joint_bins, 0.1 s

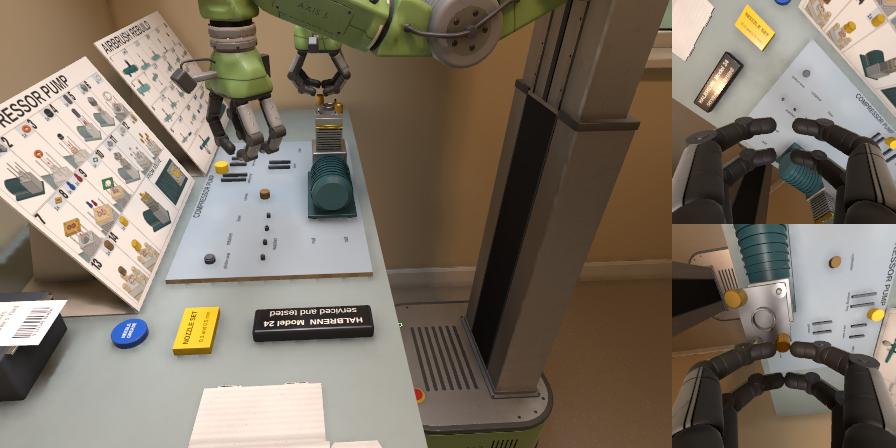R joints -27 -31 66 79 101 162 138, 377 -75 1002, -1 -12 -99, 99 -11 0, 13, tips 19 -15 131, 18 14 131, -18 7 130, -18 -8 130. L joints 6 -13 63 63 120 147 -115, 491 238 1007, 0 0 -100, 65 -76 0, 15, tips 19 15 131, 18 -16 131, -18 -15 130, -18 15 130. Torso joints 834. Base. Camera 389 846 1278, -4 -83 -55, -100 5 0

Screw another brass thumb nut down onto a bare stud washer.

128 126 129 129 139 115 98 34 128 128 128 128 127 128 128 131 128 128 126 128 128 128 128 128 128 128 128 30 128 128 128 128 128 128 128 128 128 128 128 128 128 128 128 128
